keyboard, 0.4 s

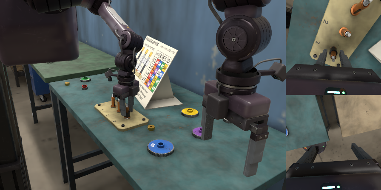R 156 272 401, 0 100 0, 39 0 -92, 110. L -64 455 945, 0 100 0, 59 0 81, 38. Base. Camera 1362, 0 38 93, 100 0 0

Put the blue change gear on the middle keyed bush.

L> d11 r57 s16
